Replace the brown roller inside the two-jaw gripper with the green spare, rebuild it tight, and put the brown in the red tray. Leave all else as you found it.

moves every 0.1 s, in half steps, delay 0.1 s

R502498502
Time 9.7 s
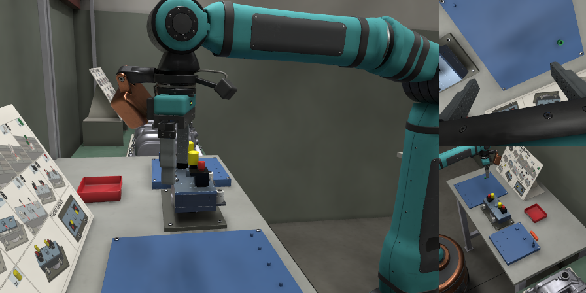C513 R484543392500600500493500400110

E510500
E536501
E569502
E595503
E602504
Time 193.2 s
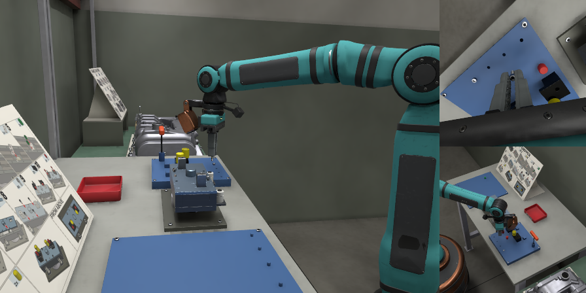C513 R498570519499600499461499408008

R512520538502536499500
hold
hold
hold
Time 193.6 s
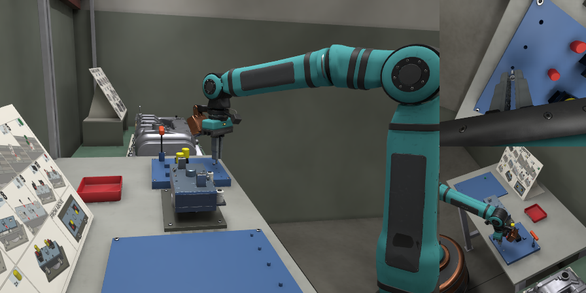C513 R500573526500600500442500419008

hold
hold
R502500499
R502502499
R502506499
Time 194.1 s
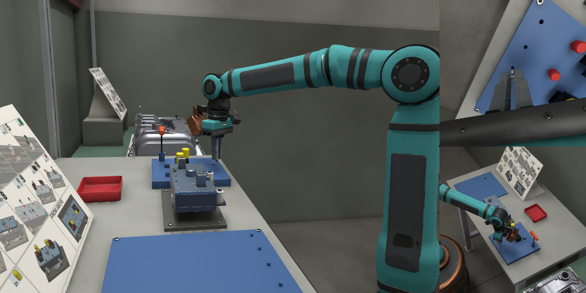C513 R500574526500600500442500419008

R502508499
R502508499
R502508499
R502510499
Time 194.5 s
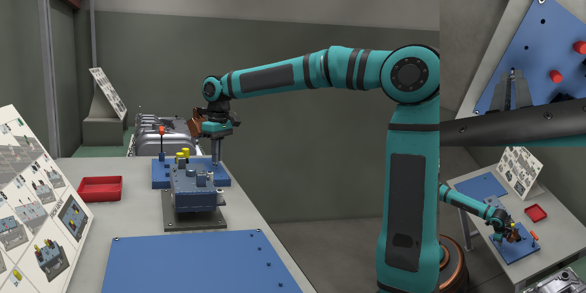C513 R500576526500600500442500419008

R502510499
R503512498
R502510496
R502512496
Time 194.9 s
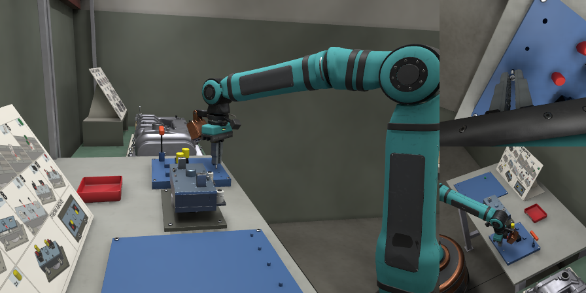C513 R500578526500600500442500419008

R500512497
R502512499
R502510499
R502508499
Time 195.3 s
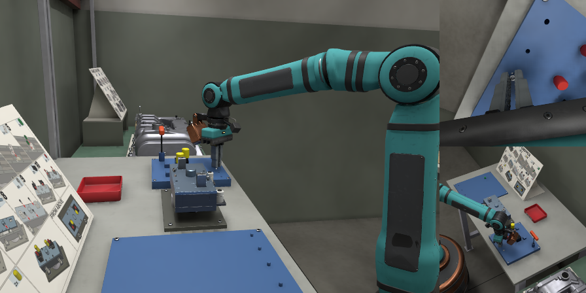C513 R500581526500600500442500419008

hold
hold
hold
R502498499500500500515
R502498499500500500510
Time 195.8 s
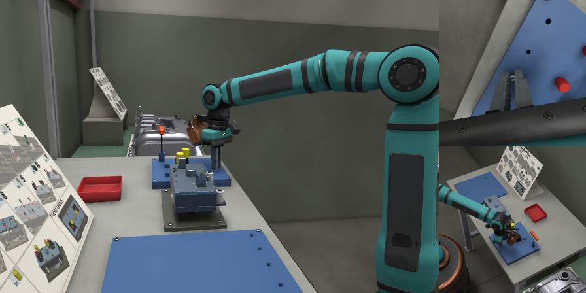C513 R500581526500600500442500419008

hold
hold
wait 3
R503476493500504500500
R501454484500512500500
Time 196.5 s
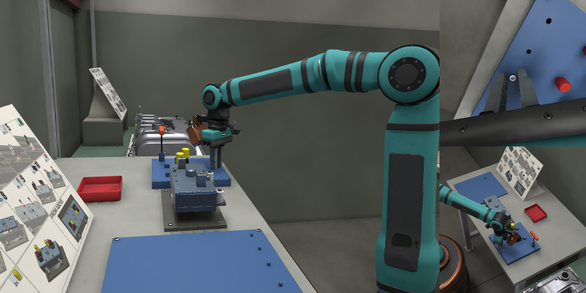C513 R500581526500600500441500419018

R500432458501536502500
R498426431501562502500
R497430403500588500500
R496436388500602500500
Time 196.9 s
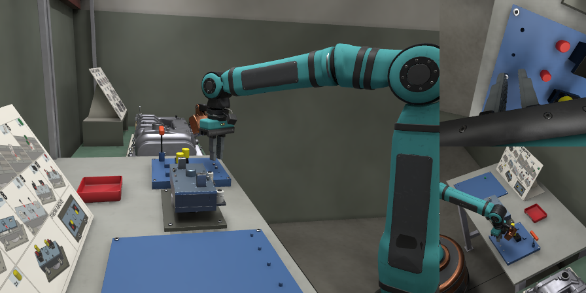C513 R499568514500600500414500448018

R495446383500608500500
R496452382500610500500
R496458384498610499500
R494464384498608500500
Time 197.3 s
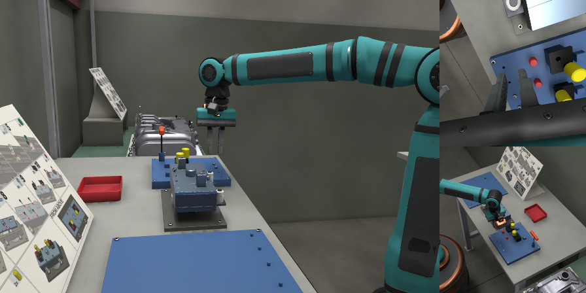C513 R498560496500600501400500504018

R495468384498608500500
R495472382498608500500
R495476384498608501500
R495478384498606501500
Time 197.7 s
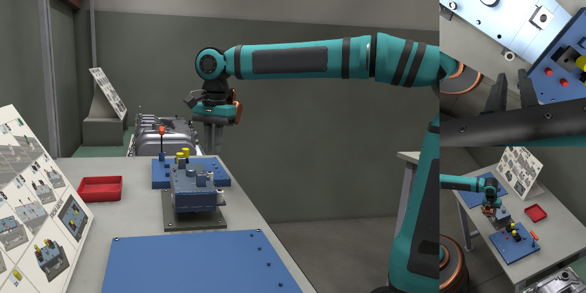C513 R497555473500600501430499571018

R494484386498606501500
R496492387499604502500
R497504396497596501500
R498518424498572499500
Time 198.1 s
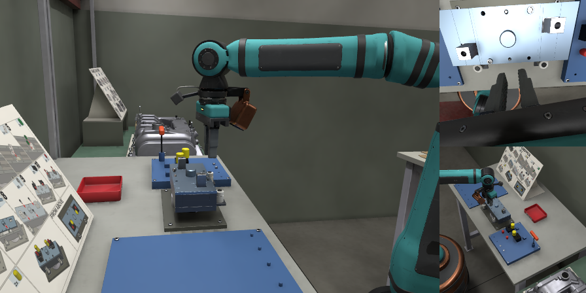C513 R496554456500600501478499597018

R498526454498544500500
R498520480
hold
hold
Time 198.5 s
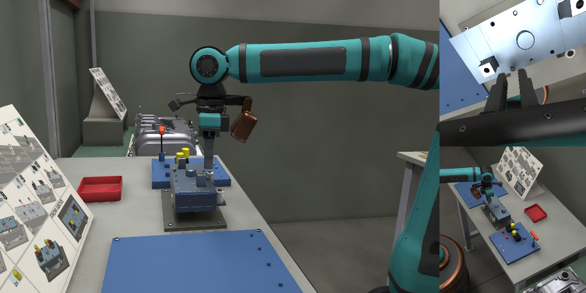C513 R496557450500600501497499600018

hold
R502516500
R502532500
R502540500
R502532500
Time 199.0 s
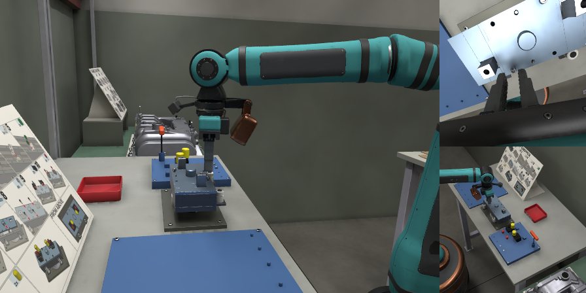C513 R496562450500600500497500600018

R502518500
hold
R502500500
R502498500500502500482
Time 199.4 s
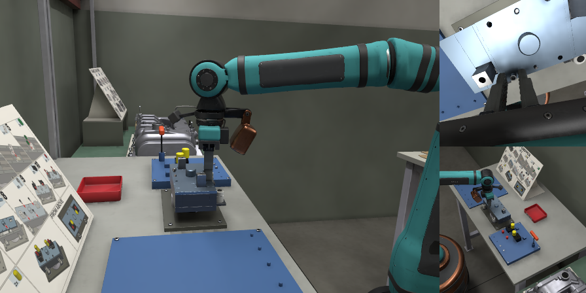C513 R496565450500600500497500600018

hold
hold
hold
hold
hold
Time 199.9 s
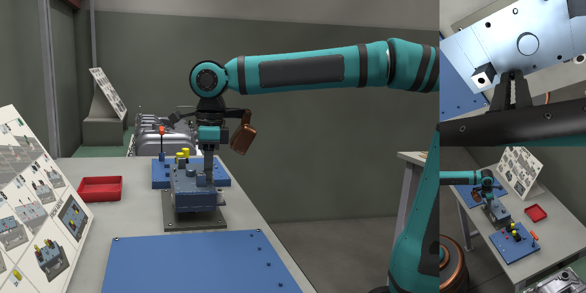C513 R496565450500600500498500600008

R502498498500454500500
R502498498500408500500
R502498498500372500500
R502498499500366500500
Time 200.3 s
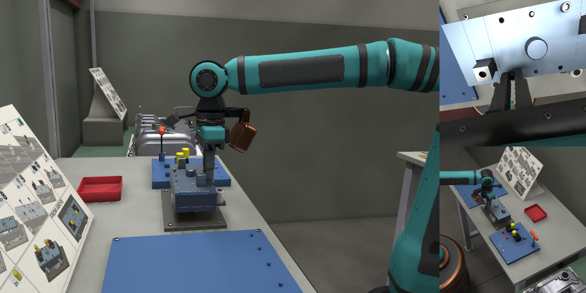C513 R496565450500600500456500590008

R503498499500364500500
R501498498500364500500
R503498497500364500500
R504498498500366500500
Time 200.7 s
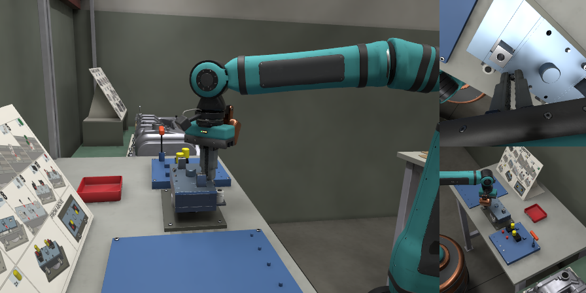C513 R496565450500600500404500528008

R503498497500366500500
R502498498500366500500
R502498498500364500500
R503498499498364499500
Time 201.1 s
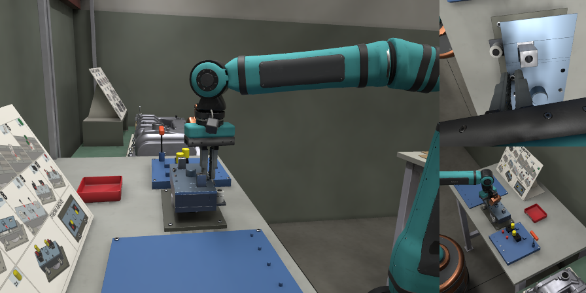C513 R496565450500600501414500449008

R504498498498364499500
R503498497500366500500
R503498498500366500500
R504498498500366500500
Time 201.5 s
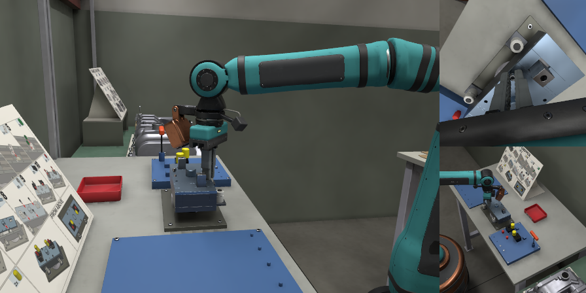C513 R496565450499600501479500402008

R503498497500366498500
R504498498500366498500
R502498498500366498500
R503498499498366499500
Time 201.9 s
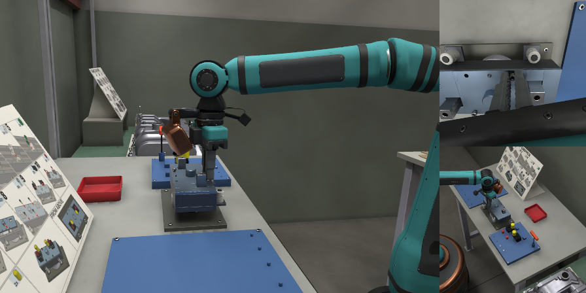C513 R496565450500600501558501418008

R503498500498366499500
R503498500499366499500
R503496498500366500500
R504496499500372500500
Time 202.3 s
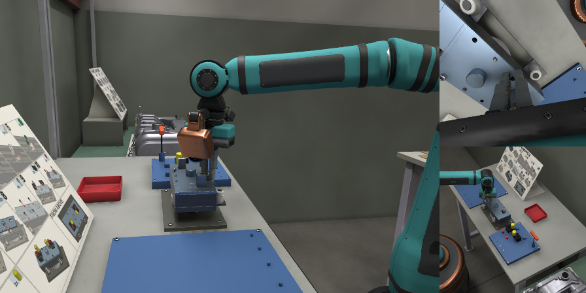C513 R496564450499600500600501497008

R502498500500412500500
R502498500500456498500
hold
hold
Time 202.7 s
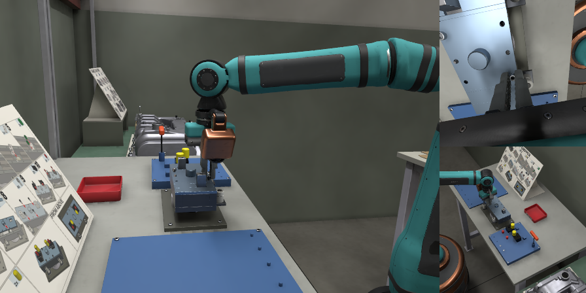C513 R496564450500600500597500526008

hold
R502480499
R501462502500504500500
R504450516500518500500
R505454535500540500500
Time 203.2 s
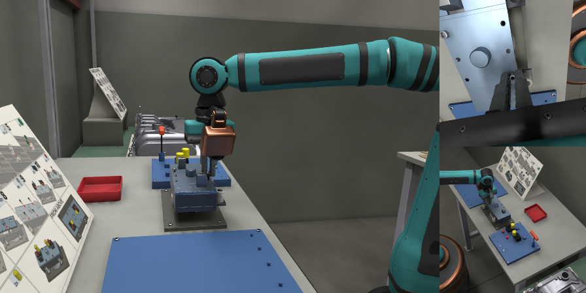C513 R496561450500600500597500525008

R508468561500574500500
R510484585500602500500
R511500601502620500500
R512510607502626500500
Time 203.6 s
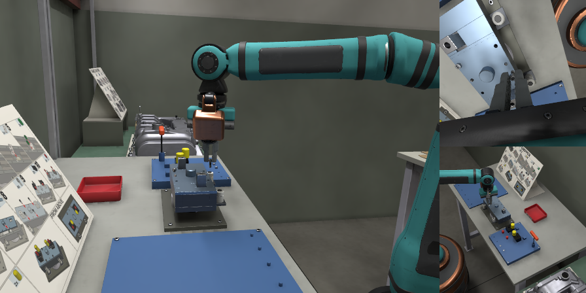C513 R497556464500600499595500469008

R513516609503630501500
R513522610503630501500
R513528610503630500500
R513536608503630500500
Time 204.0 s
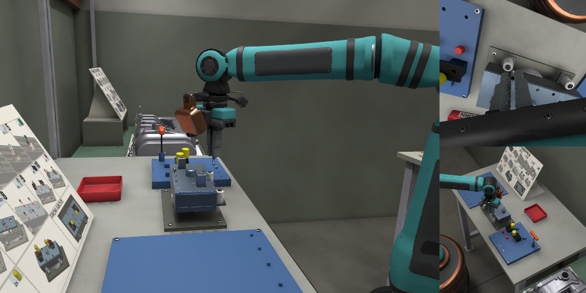C513 R499559481500600499553499415008

R511542608502630501500
R513542607502630501500
R512544609502630500500
R511544605502626500500
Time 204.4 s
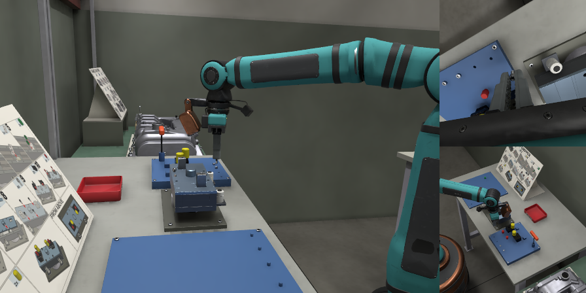C513 R501566500500600499476499403008

R510538588502604499500
R509530565502578499500
R507516536503544500500
R503506514503520500500
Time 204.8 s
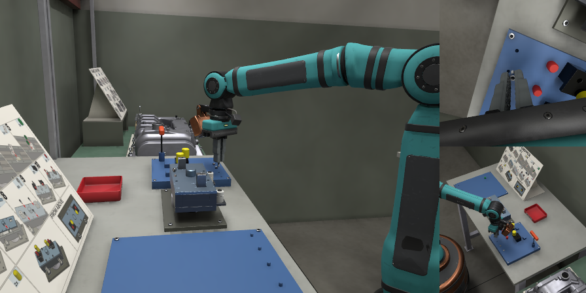C513 R502573516500600500423500436008

hold
hold
R501498498500500500500
hold
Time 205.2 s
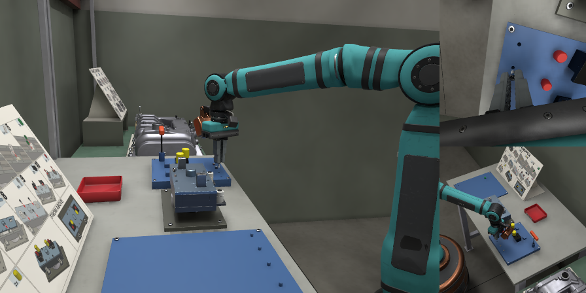C513 R502573516500600500421500438008

R501502498
R501506498
R501508498
R501508498
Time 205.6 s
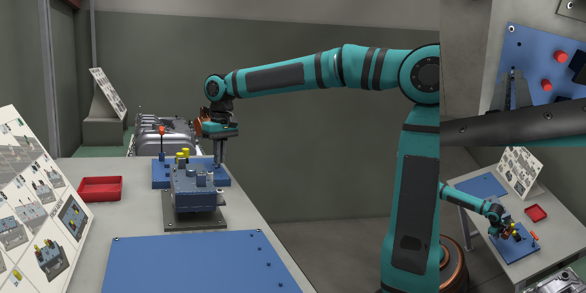C513 R502574516500600500421500438008

R501508498
R501510498
R501510498
R501510498
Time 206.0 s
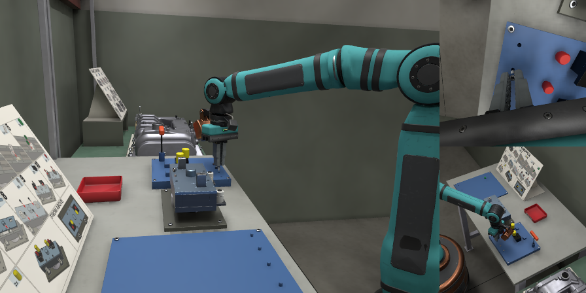C513 R502576516500600500421500438008

R502510497
R502512497
R502512497
R501512498
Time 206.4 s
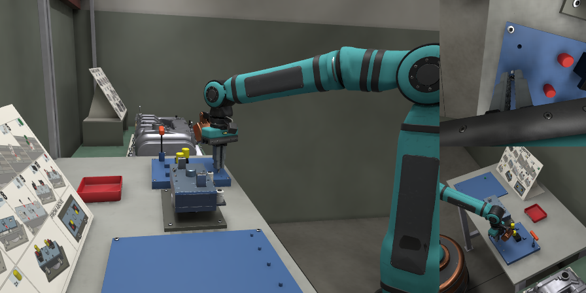C513 R502579516500600500421500438008

R501510498
R501510498
hold
R503502500
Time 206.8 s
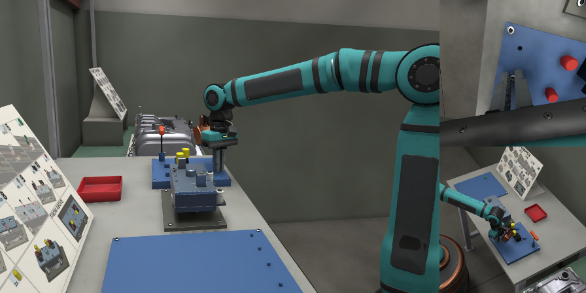C513 R502581516500600500421500438008

hold
hold
hold
R501498498500500500514
R501498498500500500510
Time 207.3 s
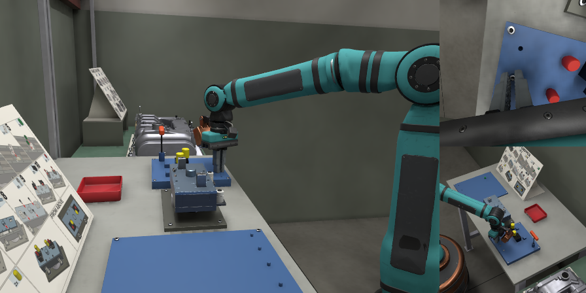C513 R502581516500600500421500438008

hold
hold
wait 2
R501476493500504500500
R496454486500514500500
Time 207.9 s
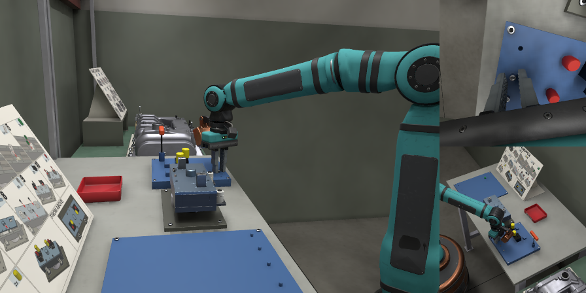C513 R502581516500600500421500438018

R484428465500540500500
R472420444500568500500
R461422424500592500500
R457430416500604500500
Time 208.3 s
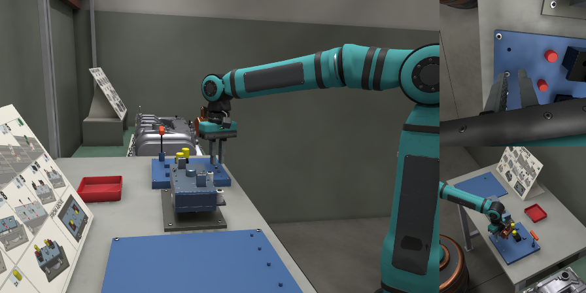C513 R499570510500600500408500462018

R453438411500610500500
R453442408500612502500
R452446407500614502500
R453452407498614500500
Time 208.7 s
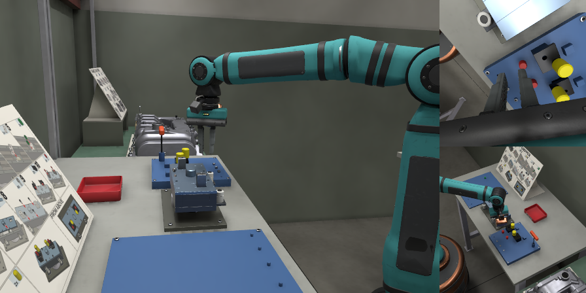C513 R490559495500600501404500528018

R452458409498614501500
R452470410498612501500
R454478410498610501500
R455494412497608500500
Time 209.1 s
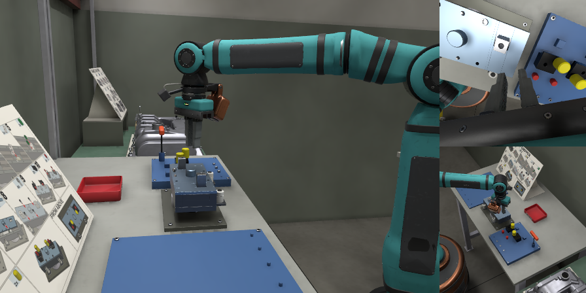C513 R482552478500600501444499583018

R456510418497604501500
R467528437498580499500
R479536459500550500500
R491530481498522500500
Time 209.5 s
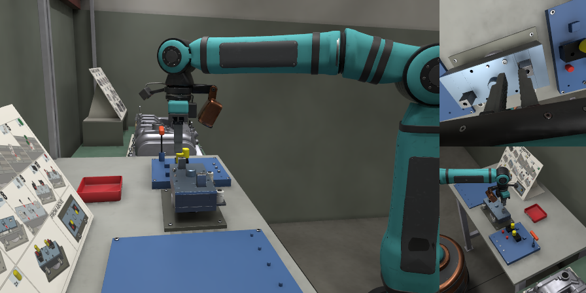C513 R474555465500600501498499600018

R498516494498508502500
hold
R502498500
hold
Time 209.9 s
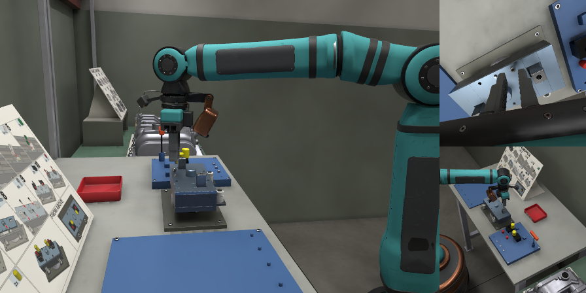C513 R474558464500600500505500600018

R502500498
R502514498
R502530498
R502536500
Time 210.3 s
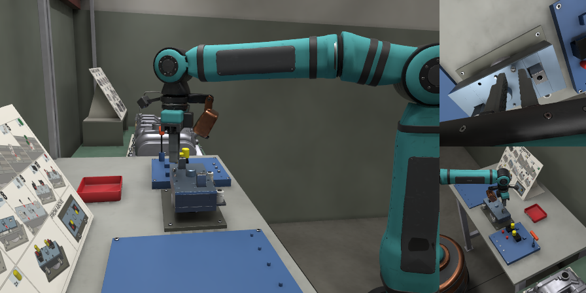C513 R474560464500600500505500600018

R502532500
R502518500
R502508500
hold
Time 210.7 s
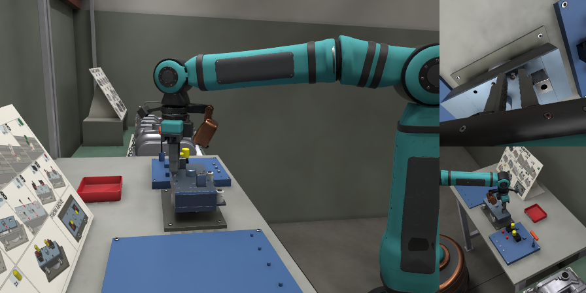C513 R474565464500600500505500600018

R502498500500500500482
hold
hold
hold
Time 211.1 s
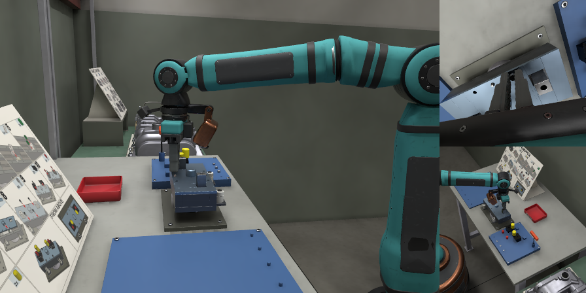C513 R474565464500600500505500600008

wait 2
R502498498500454500500
R502498498500408500500
R502498498500372500500
R502498498500364500500
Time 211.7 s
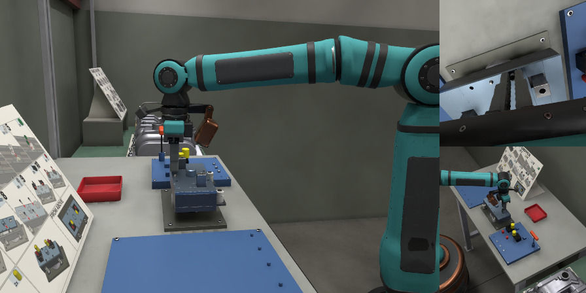C513 R474565464500600500472500596008

R503498497500364500500
R502498497500364500500
R503498497500364500500
R503498498500364500500
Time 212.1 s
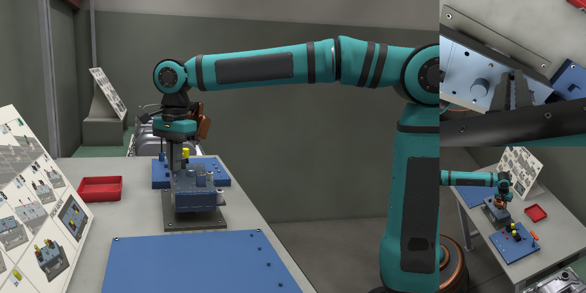C513 R474565464500600500410500543008

R503498497500364500500
R502498498500364500500
R502498498500364500500
R503498497500364500500
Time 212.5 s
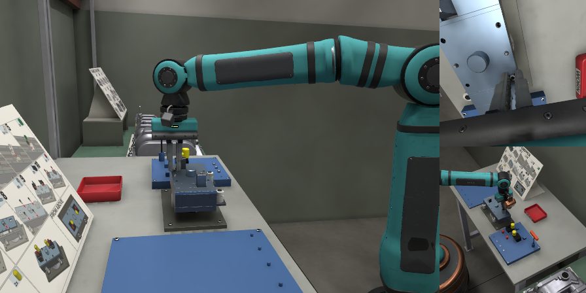C513 R474565464500600500408500462008

R504498497500364500500
R503498497500364500500
R503498498497364500500
R504498498497364499500
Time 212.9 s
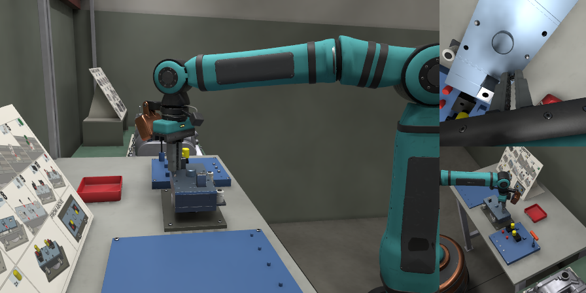C513 R474565464500600501466501406008

R503496497498364499500
R502496498500364500500
R502496498500364500500
R503496499500364500500
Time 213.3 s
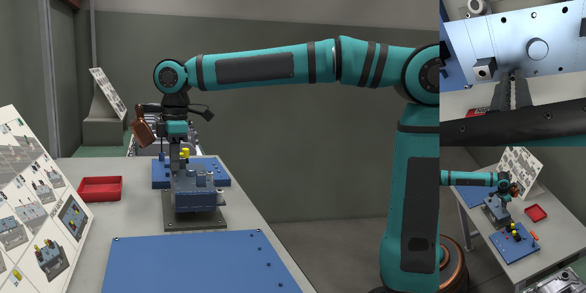C513 R474565464500600500556501417008

R504496498498364499500
R503496497499364499500
R503496498500364500500
R501496497500372500500
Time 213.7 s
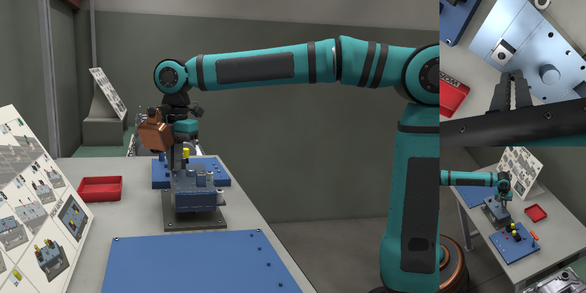C513 R474564464499600500597500476008

R502498498500410500500
R502498498500454498500
hold
hold
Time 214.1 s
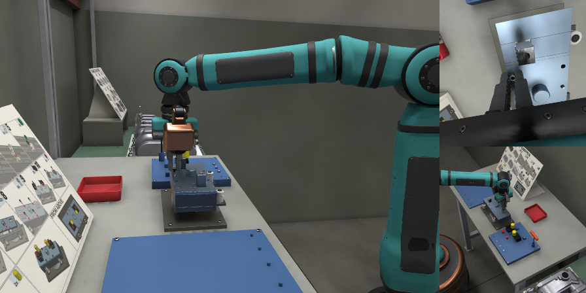C513 R474564464500600500597500526008

hold
R502476499
R502454499500502500500
R505432504500508500500
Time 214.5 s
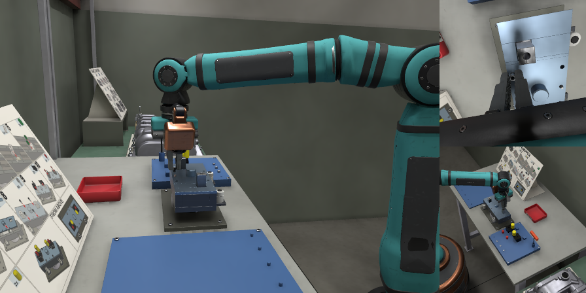C513 R474561464500600500597500526008

R509428511500520500500
R520440526500550500500
R532460540500580500500
R544484557500612500500
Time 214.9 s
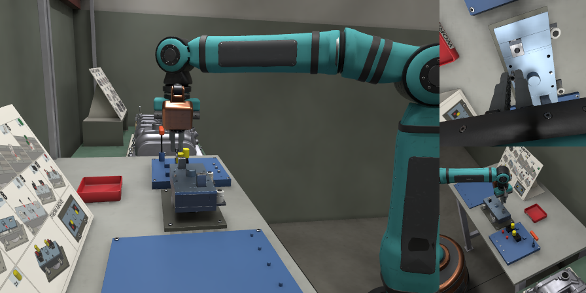C513 R476551468500600500600500501008

R552496566500628500500
R555506572502638500500
R557514572502642499500
R556526573503642501500
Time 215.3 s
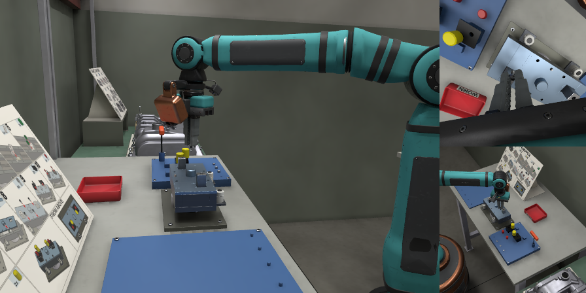C513 R486552481500600499560499420008

R557534574501642501500
R556546573502642501500
R556556572500642500500
R555568572500642498500
